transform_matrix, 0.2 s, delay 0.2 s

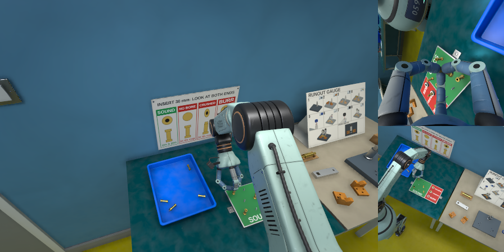R 382 -102 94, -74 4 -67, 66 -13 -74, 5, tips 0 -10 132, 9 5 132, -9 5 131. Base. Camera 55 184 732, 74 -24 -63, -31 -95 0
matrix: 0.118 0.664 -0.738 0.382 0.990 -0.134 0.038 -0.102 -0.073 -0.735 -0.674 0.094; gripper: 0.005; thumb: 0.000 -0.010 0.132; index: 0.009 0.005 0.132; middle: -0.009 0.005 0.131
base: 0.000 0.000 0.000

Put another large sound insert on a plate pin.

matrix: 0.049 0.396 -0.917 0.321 0.999 -0.032 0.040 -0.163 -0.013 -0.918 -0.397 0.077; gripper: 0.000; thumb: 0.000 -0.005 0.128; index: 0.002 0.001 0.127; middle: -0.003 0.002 0.127
